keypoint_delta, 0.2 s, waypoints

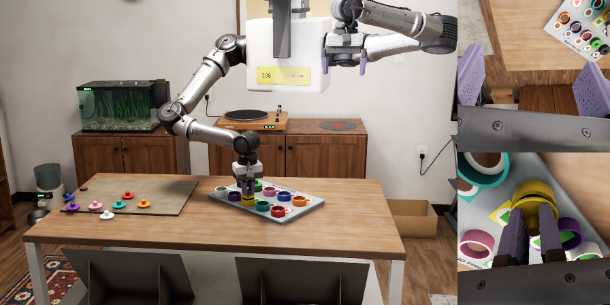R 46 636 1578, 0 100 0, -97 0 -25, 15. L 325 203 1406, 0 100 0, -93 0 37, 94. Base. Camera 705, -1 30 95, 100 3 0

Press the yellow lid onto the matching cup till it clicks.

R500512501495499500507499503 L500500500 B500500499
